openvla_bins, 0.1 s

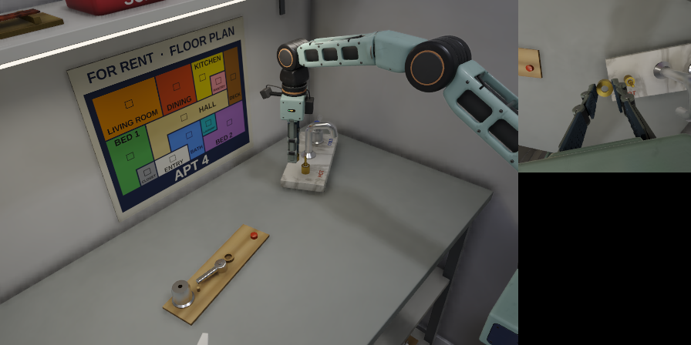R 97 -59 1149, 4 82 57, 20 -57 80, 31. Base. Camera 757, -6 -82 -57

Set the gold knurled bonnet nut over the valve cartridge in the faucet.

136 123 140 128 132 131 1 128 128 128
